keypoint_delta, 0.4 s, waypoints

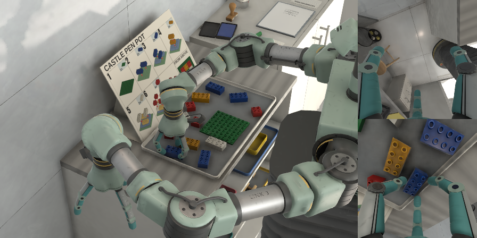R -22 1333 1397, 0 100 0, -35 0 -94, 52, tips 0 -34 147, 29 17 147, -29 17 147. L -170 1113 970, 0 100 0, 31 0 95, 142, tips 0 82 147, 71 -41 147, -71 -41 147. Base. Camera 2171, 0 65 76, 100 0 0

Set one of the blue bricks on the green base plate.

R500508500495501488503501511t500504500i496497500m507495500 L500500500 B500500500
